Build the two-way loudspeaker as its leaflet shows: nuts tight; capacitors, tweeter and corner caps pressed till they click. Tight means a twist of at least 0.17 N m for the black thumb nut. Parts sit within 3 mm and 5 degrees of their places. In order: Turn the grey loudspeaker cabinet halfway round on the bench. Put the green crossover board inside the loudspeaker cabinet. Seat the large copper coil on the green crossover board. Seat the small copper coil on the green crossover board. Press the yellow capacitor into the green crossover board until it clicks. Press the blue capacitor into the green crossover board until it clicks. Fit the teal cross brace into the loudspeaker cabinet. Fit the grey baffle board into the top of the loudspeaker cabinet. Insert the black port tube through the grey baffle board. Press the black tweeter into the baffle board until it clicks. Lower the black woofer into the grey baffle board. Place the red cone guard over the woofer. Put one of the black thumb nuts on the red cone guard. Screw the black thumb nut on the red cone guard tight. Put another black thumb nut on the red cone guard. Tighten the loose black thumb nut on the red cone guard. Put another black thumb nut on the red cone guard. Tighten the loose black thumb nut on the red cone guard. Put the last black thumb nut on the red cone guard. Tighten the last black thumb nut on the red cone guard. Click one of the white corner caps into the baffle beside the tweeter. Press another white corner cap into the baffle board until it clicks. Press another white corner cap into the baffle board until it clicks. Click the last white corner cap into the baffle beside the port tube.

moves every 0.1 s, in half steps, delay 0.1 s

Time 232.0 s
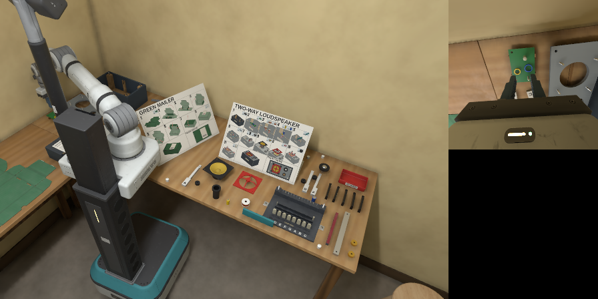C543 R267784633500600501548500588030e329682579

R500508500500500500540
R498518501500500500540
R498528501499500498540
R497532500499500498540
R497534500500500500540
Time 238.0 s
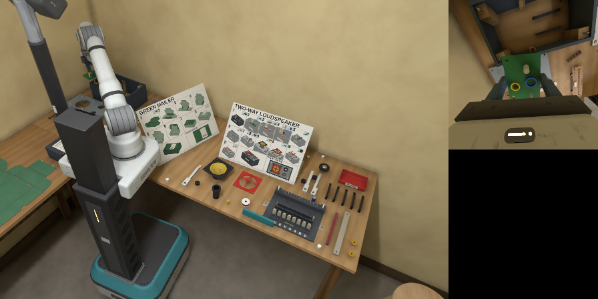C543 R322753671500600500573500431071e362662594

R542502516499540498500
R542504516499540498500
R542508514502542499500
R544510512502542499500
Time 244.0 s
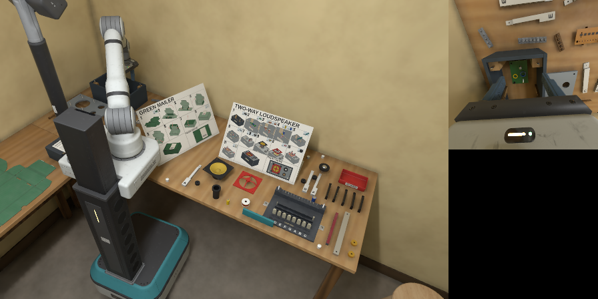C543 R371760664498600501453500412079e387646590

R565444423499498498500
R566450417
R567454419
R568458418500498500500
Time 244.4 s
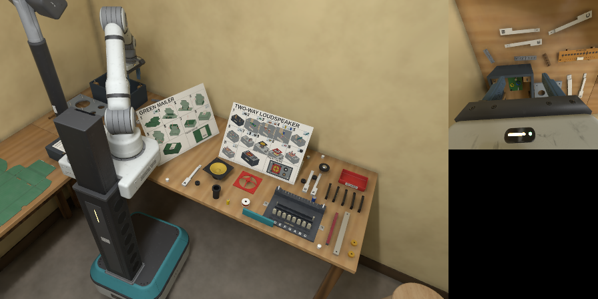C543 R385749647499600501454500411079e394632575

R568460418
R570462416
R570464416497498500500
R570466416
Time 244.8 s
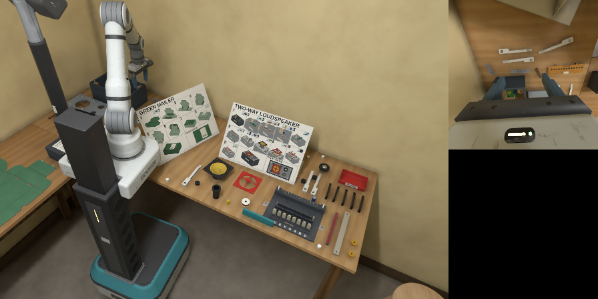C543 R399741630498600501455500411079e401623559

R573468417499498498500
R575470416499498498500
R575474416
R576478417499498498500
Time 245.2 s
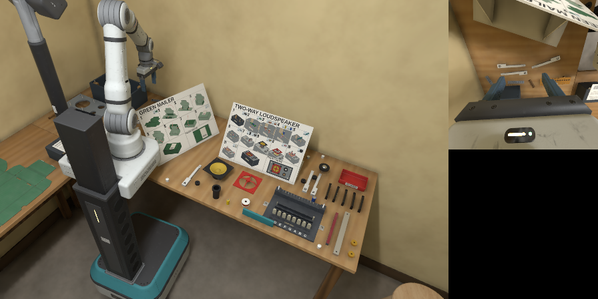C543 R415735613499600501456500410079e405617542

R577482419499496498500
R578486418
R580492419499496498500
R580498419499496498500
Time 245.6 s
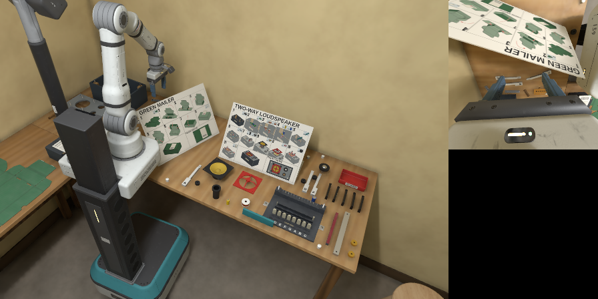C543 R430732596499600501459501409079e406614529

R581506418499494498500
R581514418499492498500
R580520419499488498500
R578524420497488500500
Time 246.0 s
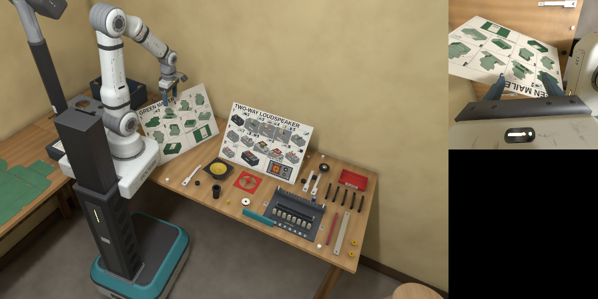C543 R447735579499600501464501407079e406614524

R579528422499488498500
R579532422499486498500
R579536422499486498500
R578538420499486498500
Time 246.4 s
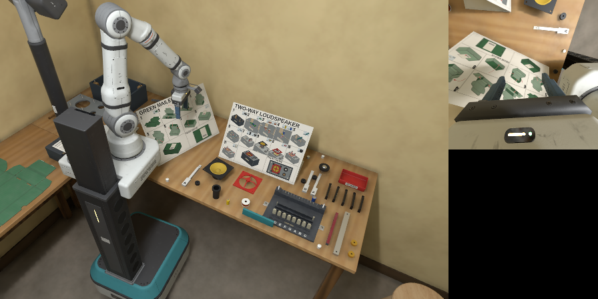C543 R462741563499600501473500404079e412614525

R579540422499484498500
R579540422499484498500
R578542423499484498500
R578544423499484498500
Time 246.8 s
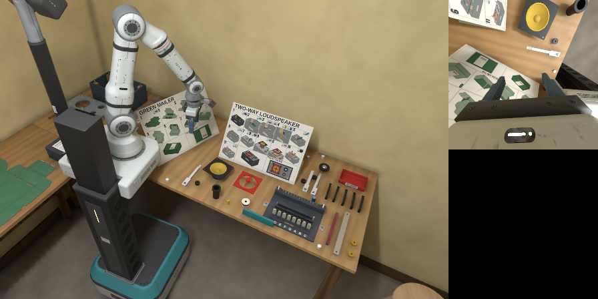C543 R478749547499600501483501401079e426617526

R578546423500482500500
R578546423499482498500
R576548424499482498500
R576548424499482498500
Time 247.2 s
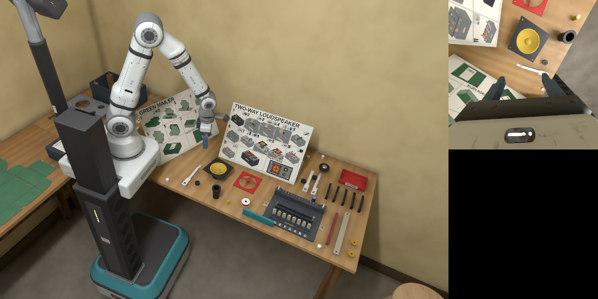C543 R493759532500600501496501400079e442623523

R578550423500482500500
R576550422499482498500
R575550423499482498500
R576548424499482498500
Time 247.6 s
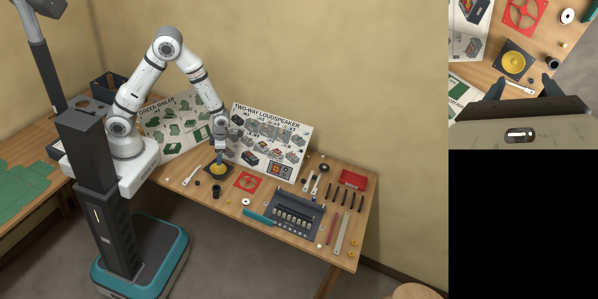C543 R508768516499600501509501400079e459632516

R576548424499484498500
R576548424499484498500
R573548424500482500500
R573548424500482500500
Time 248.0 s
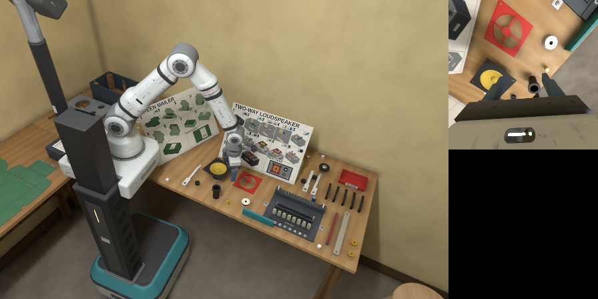C543 R523778500499600500521501402079e472643507

R570546429499484498500
R561540438499486498500
R546530451499490498500
R531520468499492498500
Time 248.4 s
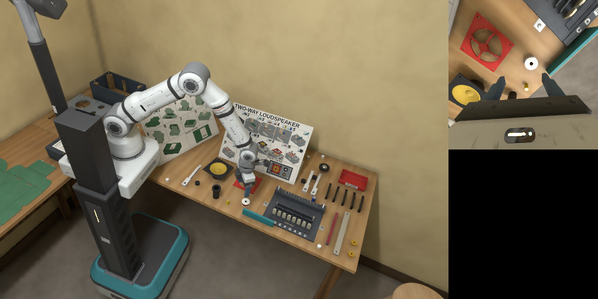C543 R536786487499600500530501405079e480655499

R517510483
hold
R500500500500500500500
hold
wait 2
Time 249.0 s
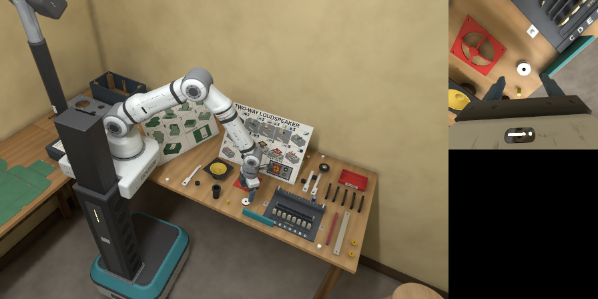C543 R538788485500600500532500405079e481657498

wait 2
R502510499500500500471
R502520499
R502530499
R502532499
R500536500
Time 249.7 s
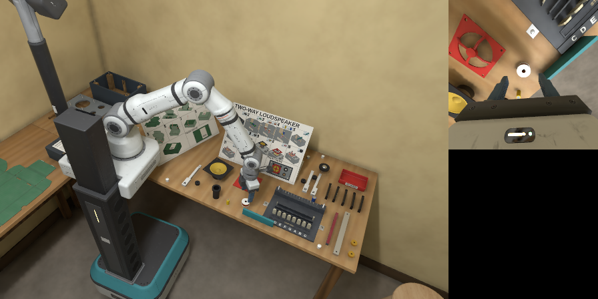C543 R538792485500600500532500405056e484661498

R502536499
R500536500
R499534498
R499532498
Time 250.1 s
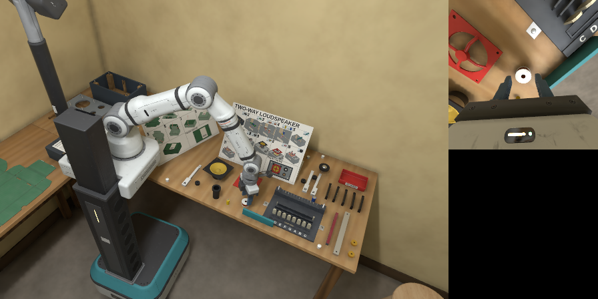C543 R538800485500600500532500405050e487666497

R502524499
R500514500
hold
hold
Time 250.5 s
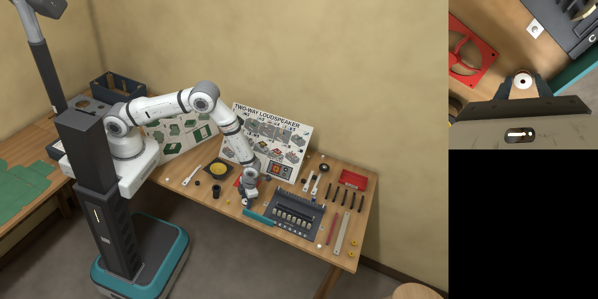C543 R538804485500600500532500405050e488668496

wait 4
R500500500500500500460
R500500500500500500460
R500500500500500500460
R500500500500500500460
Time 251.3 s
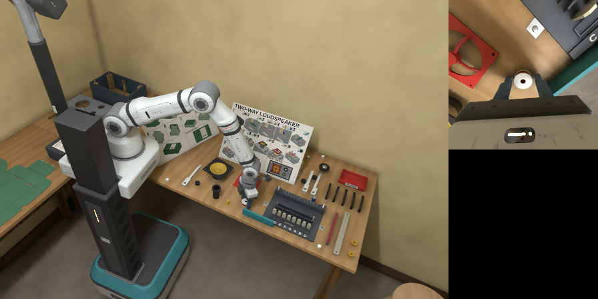C543 R538804485500600500532500405041e488668496

R500500500500500500463
hold
R500494500
R500484500
